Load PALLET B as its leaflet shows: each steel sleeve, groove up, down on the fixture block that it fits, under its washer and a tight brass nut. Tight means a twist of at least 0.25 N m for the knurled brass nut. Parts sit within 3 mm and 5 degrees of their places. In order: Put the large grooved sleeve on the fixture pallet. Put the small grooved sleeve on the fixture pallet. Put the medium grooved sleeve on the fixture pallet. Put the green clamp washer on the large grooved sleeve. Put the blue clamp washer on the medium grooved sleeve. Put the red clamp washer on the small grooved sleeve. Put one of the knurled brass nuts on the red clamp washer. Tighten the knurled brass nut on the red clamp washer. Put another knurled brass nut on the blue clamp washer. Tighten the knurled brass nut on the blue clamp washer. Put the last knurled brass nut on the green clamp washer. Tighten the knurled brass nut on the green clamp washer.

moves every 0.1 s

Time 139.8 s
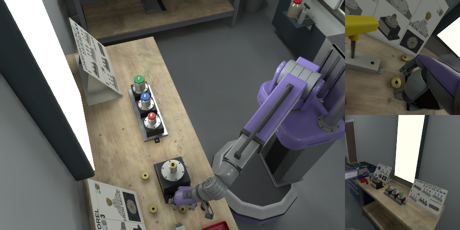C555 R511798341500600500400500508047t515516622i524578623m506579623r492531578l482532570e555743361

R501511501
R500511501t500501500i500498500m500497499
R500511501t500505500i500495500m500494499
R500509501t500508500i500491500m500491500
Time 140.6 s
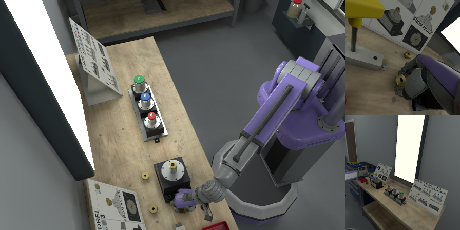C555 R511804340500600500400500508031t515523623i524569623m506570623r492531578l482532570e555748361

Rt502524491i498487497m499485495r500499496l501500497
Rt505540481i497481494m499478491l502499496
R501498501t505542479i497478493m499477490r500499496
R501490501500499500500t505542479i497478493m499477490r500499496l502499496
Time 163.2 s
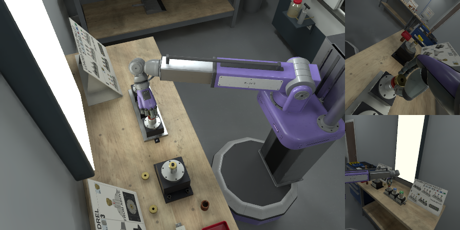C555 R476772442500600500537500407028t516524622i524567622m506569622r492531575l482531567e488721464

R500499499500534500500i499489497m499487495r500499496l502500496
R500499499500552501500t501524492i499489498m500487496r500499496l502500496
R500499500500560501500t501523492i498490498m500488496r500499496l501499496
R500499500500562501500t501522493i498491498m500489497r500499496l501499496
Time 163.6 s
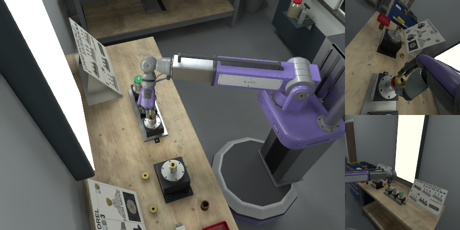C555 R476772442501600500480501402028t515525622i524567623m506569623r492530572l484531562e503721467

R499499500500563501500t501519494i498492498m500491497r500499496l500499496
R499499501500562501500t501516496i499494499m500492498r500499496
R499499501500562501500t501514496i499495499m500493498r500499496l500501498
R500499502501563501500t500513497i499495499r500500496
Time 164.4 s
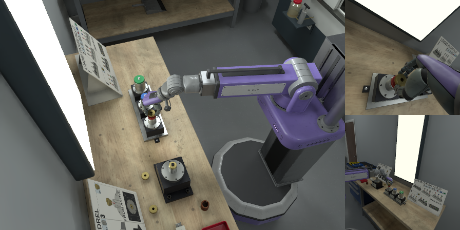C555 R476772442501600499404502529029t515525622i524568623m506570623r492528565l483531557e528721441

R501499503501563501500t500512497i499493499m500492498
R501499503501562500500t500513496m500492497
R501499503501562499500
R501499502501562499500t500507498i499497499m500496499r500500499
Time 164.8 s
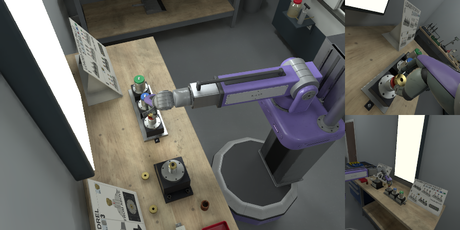C555 R476772442500600499458501591029t516524622i524567623m506569623r492529564l483531556e516721425

R502499502501562499500t500501500i500501500m500501500r500500501
R502499502501536499500t500501500r499500500
R501499501500493499500t500501500i500502500m500502500r500500499
R501499501499457499500t501500500m500502500r500500499
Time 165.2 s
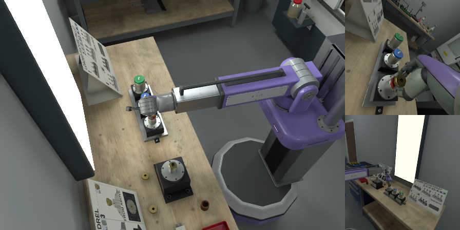C555 R476772442500600500503500600032t515522622i524569623m506570623r492528565l483531557e503721421

R501499500500441500500i500502500m500503500
R500499500500437501500t500497499i500504500m500505500
R500499500500436501500t499497499
R500499500500436501500i500503500r500500502l500500502
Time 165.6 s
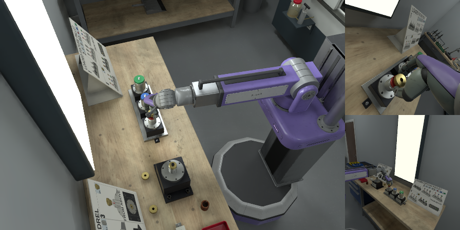C555 R476772442501600500431501572039t516520622i524573623m506575623r492528564l483531557e522721430

R501499500499436501500t499500500i500502500r499501505l500499505
R501498500499437501500r499501506l500500507
R500498500499437502500l500501510
R500498500499437502500r500502505
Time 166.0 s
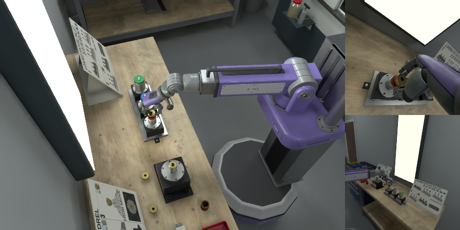C555 R476772442502600501400502496040t515519622i524574623m506576623r492529571l482531563e528721447

R500498501498437502500r500502505l500501505
R500497501498437501500r500501503
R500498501498437501500r500501503l500501502
R500498500498437500500r500500502l500501502
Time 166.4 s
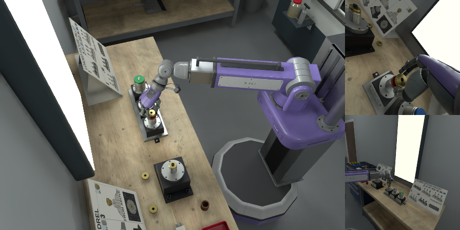C555 R476772442501600501436502423040t515520622i524574623m506576623r492531576l482532568e516721462

R500498500498437500500l500501502
R500498501499438500500t500503500i499497500m500497500l500500502
R500499501499438500500t500505500i499496500m500495500
R500499500499451499500i500496500
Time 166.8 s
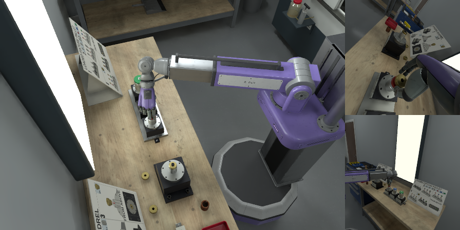C555 R477772442499600501513501401036t515522622i524572623m506573623r492531578l482532570e495721466

R500498500499472499500t500504500i500496500m500495500
Rt500505499i500499500m500499500
Rt500519494i499493498m499493497r500499496l501500498
Rt502532487i498486496m499486494l502499496
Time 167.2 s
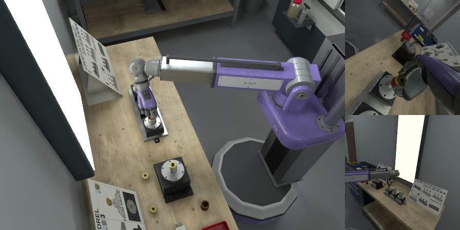C555 R477772442500600500537500407032t517523622i524569623m506570623r492531578l482532570e488721464

R500499499499504500500t502534485i498485496m499484493r500499496
R500499499500522501500t502534485i498485496m500483493r500499496l502499496
R499499499500544501500m500483494r500499496l502499496
R499499499500558501500t501532486m500484494r500499496
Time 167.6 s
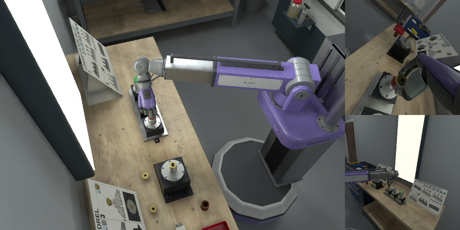C555 R477772442501600501510501401027t517526621i523567622m506569622r492530573l483531564e495721466

R499499499499562501500t501529488i499487497m500486495r500499496l501499496
R498499500500561501500t500525491i499489498m500488496r500499496
R498499500500562501500t499522493i499491499m500490497r500499496l500500497
R499499501500562501500t499519494i498493498m499491497r500499496
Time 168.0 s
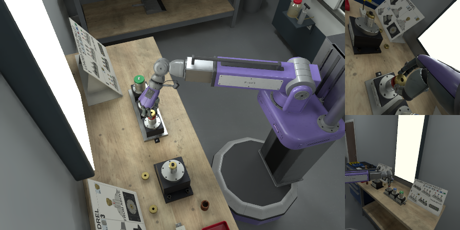C555 R476772441501600500442501419027t517525622i525567622m507569622r492529570l484530561e516721462

R499499501500562501500t499516495i498495499m499493498r500499496
R499499502501562501500t499512497i498496499m499494499r500500496l500501499
R499499502501562501500t499511497m500493498l500501499
R499499503501562501500t499514496i499493499m500491497l500501499
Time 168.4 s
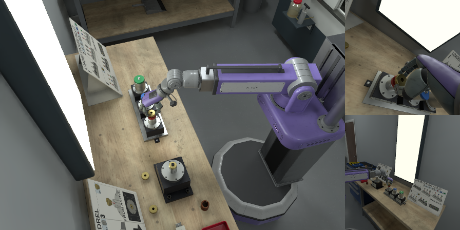C555 R476772441501600500400501500029t517525622i524568623m506570623r492528566l483530558e528721447

R500500503501561501500t499515496r499501498
R500500503501563500500t499516495r499501498
R501499504501563500500l501500500
R501499504501564500500
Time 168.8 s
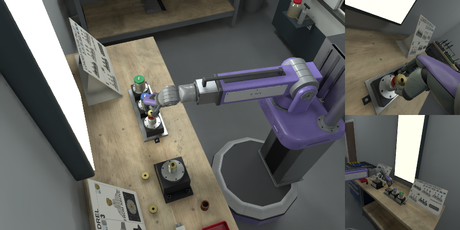C555 R476772442500600499432501573028t517525622i524568623m507570622r492529565l483531557e522721430

R502499504501563500500t499511497i499495499m500494498
R503499503500562499500t499504499i500499500m500498500r500500499l500500501
R503499503500553499500t499500500i500501500m500501500r500500501
R502499502500517499500t499500500r500500501
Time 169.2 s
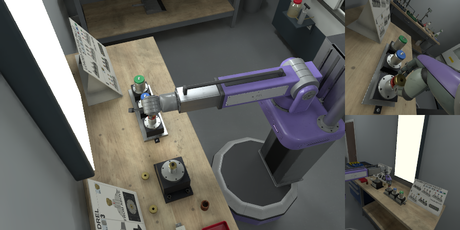C555 R476772442499600500498500600030t517523622i525568623m507570623r492529564l483531557e503721421

R501500502500476499500t500501500i500501500m500502500r499500500
R501500501500448499500t501501499i500502500m500502500r500500499
R501500501500439499500t500499499i500504500m500504500
R500499500500437500500t499498499i500504500
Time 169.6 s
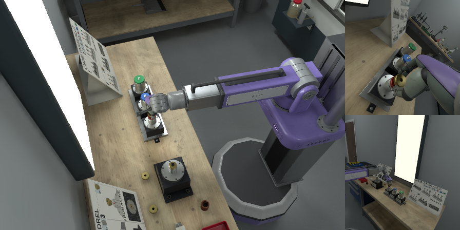C555 R476772442500600500468500595034t517522622i525570623m507572623r492529565l482531557e515722425

R500499500499437501500m500502500
R501499500499437501500r500500501
R501499500499437501500t499500500i500502500r500501505l500501504
R501498500499437502500m500501500r500501506l500500508
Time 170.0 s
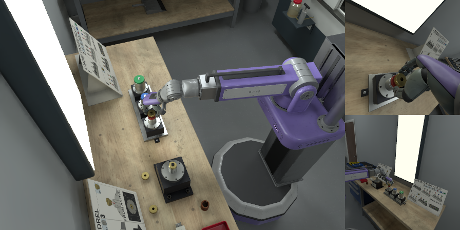C555 R476772442502600500408502540039t517520621i525573623m507574623r492529566l482531557e528722440

R500498501499438502500i499501500l500499508
R500498501499437502500t499500500r499501503l500501507
R499498500498437501500r499501503
R500498500498438501500r499501503l500502505
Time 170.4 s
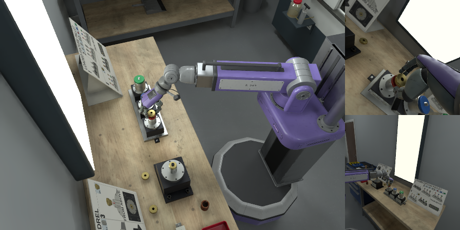C555 R476772442501600502414502449040t516520621i524575623m507575623r491531573l482531566e523722457

R500498500498438500500r500501503
R500498501498437500500r500501502
R500498501498437500500t500501500i500498500m500499500r500500502l501501502
R500498501498439500500t500504500i500495500m500496500
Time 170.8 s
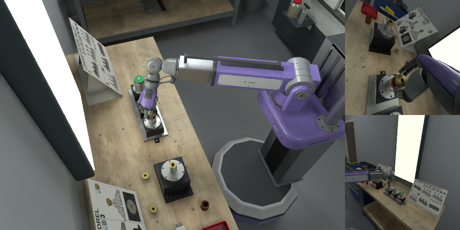C555 R476772442500600501480501402040t515520621i524574623m507575623r491532577l482532570e504721466

R500499501499445500500
R500499500499463499500t500504500i500495500m500496500
R500498500t499500500i500499500m499500500
Rt500510498i500495499m499496499r500499498l501500499
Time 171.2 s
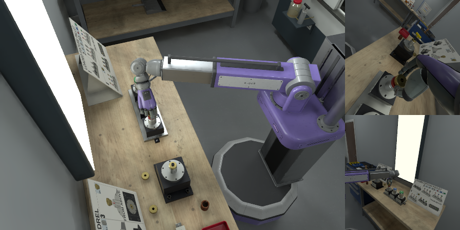C555 R476772442500600501531500405033t516522622i524569623m507571623r491532578l482532570e489721465

Rt502526491i499488497m499489496r500499496l501499497
Rt504538483i498481495m499481493l501499496
R500499500500512501500t504536484m500483493r500499496l502499496
R500499499500533501500i497482495m500482494r500499496l502500496
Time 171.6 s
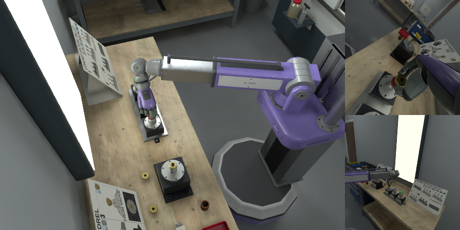C555 R476772442501600500527500404027t516525621i524566623m505569622r491531575l482531566e490721465

R500499499500552501500t503532487i497484496m500485495r500499496l502500496
R500499500499560501500t502528490i497487497m499487496r500499496l501499496
R499500500500562501500t501522493i498490498m500490497r500499496l500499496
R499500500500562501500t501516495i499493498m500493497r500499496l500499496
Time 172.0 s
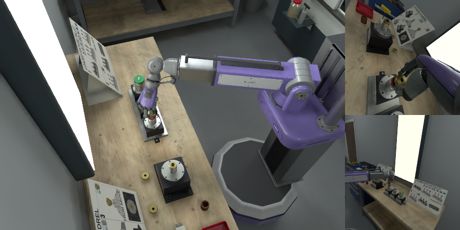C555 R476772442501600500455501411028t516525622i524567623m505569623r492529571l484530561e510722465

R499500501500563501500t500511497i499495499m501495498r500499496
R499500501500563501500t500508498i499497499m500497499r500499496l501500498
R500500501501562501500t500509498i499495499m500495499r500500496l500501499
R500499502501562501500t501514496i499492498m500492498
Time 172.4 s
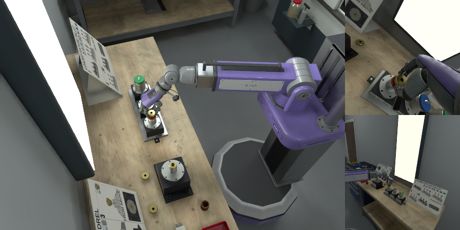C555 R476772441502600499407501464029t515524622i524568623m506570622r492528567l484530558e526722453

R500499502501562501500t502520494i499489498m500489497
R500500502501562501500t502521493i498488497m500488496r500500497
R500500502502562501500
R501499503502562500500l501500500
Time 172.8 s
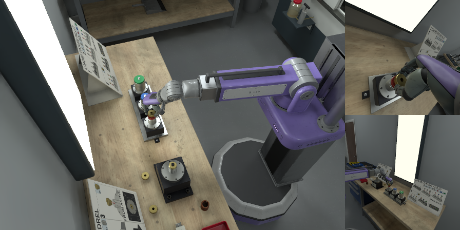C555 R476772442500600499416501554028t516525621i524567623m507570622r492528565l483531557e526722435

R501499503501563499500t501520494i498489498m499489497
R501499503501562499500
R502499502501562499500t500511497i499494499m500495498r500500499
R502500502501561499500t500501500i500501500m501501500r500500501l500500501
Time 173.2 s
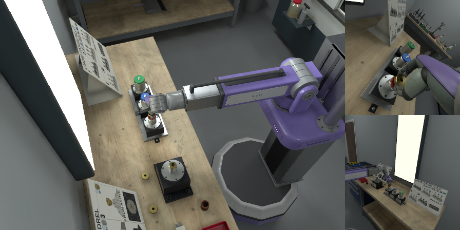C555 R476772442500600499483501599028t517524622i524567623m506569623r492528564l483531556e509721422

R502500502500539499500i500500499r500500501
R501499502500500499500t499501500r499500500
R501499501500464500500i500501500m500501500r500500499
R501500500500445500500t500501499
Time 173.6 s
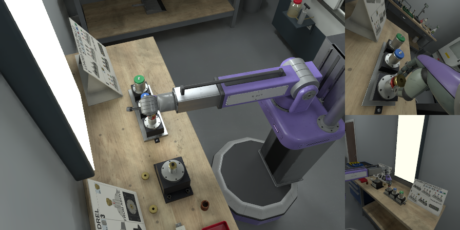C555 R476772442500600500497500600032t517522622i524568622m507570623r492528565l483531557e505722421

R501500500500439500500t499499499i500505501m500504500
R500499500500437501500t499498499
R500498500500436501500
R501498500500437501500
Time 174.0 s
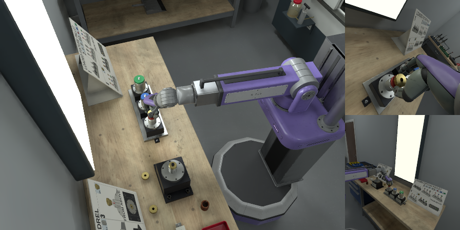C555 R476772442502600500425501566038t516520621i524572623m507574623r492528565l483531557e523722431

R501498500500438502500r499501504l500500502
R500498500499437502500i500502499m499501500r499501506l500500509
R500498501499437502500t499500501i499502500l500500506
R500498501499437502500r500502506l500501509
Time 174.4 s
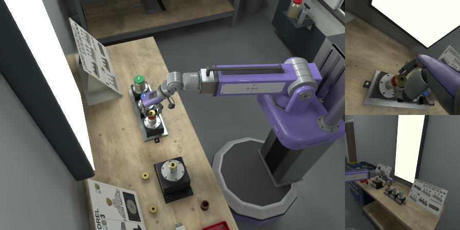C555 R476772442502600501401502489039t516520621i524574623m506574623r492529571l483531563e528722449

R500498500498437501500r500502505
R500498500498437501500r500502504l500501506
R500498501498437501500r500501503
R500499501499437501500
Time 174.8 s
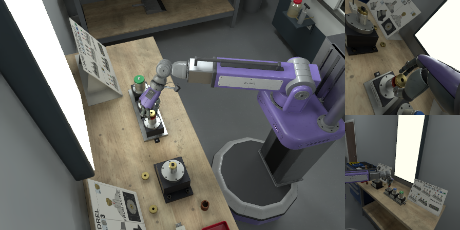C555 R476772441500600501442501418040t515520622i523575623m506575623r492532577l482532569e514722463

R500499501499440500500t500504500i500494500m500497501l500501502
R500499501499444500500t500506500i500493500m500494501
R500498501499459499500i500492500m500494500
R500498500499478499500t500500499i500494500m500494500
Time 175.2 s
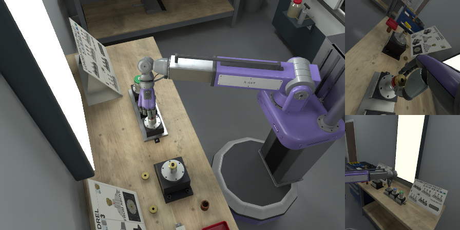C555 R476772442500600501510501400031t516523623i523569623m506570624r492532578l482532570e495722466

Rt500508498i500494499m500495498
R500499500t501526490i498486496m500488495r500499496l501499498
Rt504541481i497479493m499481491l501499496
Rt504544477i497477492m499479490r500499496l502499496
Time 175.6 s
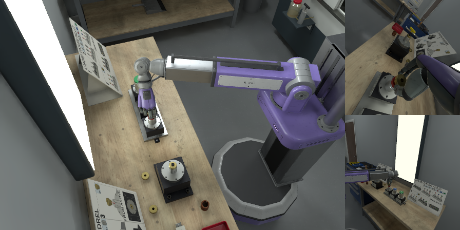C555 R476772442501600500516500401027t517524622i523567623m506568623r492531576l482531568e493722466

Ri497476492r500499496l502499496
R500498500500507501500m500479490r500499496l501500496
R499498499500520501500t503540480i497478493m501479491r500499496l501499496
R499499499500534501500t502537482i497479494m501481492r500499496l501499496
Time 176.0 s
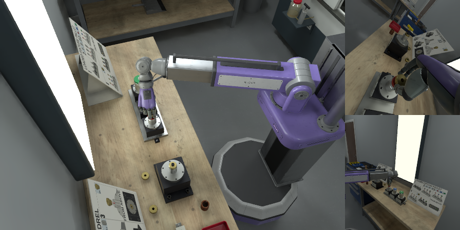C555 R477772442500600500506500400026t517525622i524566623m505568623r492530572l483531563e496722466

R499499500500544500500t501534485i497481495m500483493r500499496l501500496
R500499500500549501500t501531487i496484495m498485494r500499496
R499499500500551501500t501527490i497485496m499486495r500499496
R499499501500552501500t501524492i498487497m500488496r500500496l500500498
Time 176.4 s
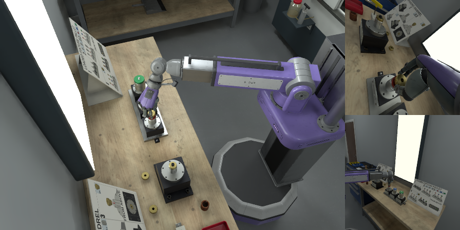C555 R476772441501600500446501416027t515525622i524566623m506568623r492529568l484531558e513722464

R499499502500551501500t501523492i498488497m500489496r500500496
R499499502500549501500
R499499502500547501500t502524492i497487497r500500497l500501500
R499499502500542501500t503528490i497485496m499485494
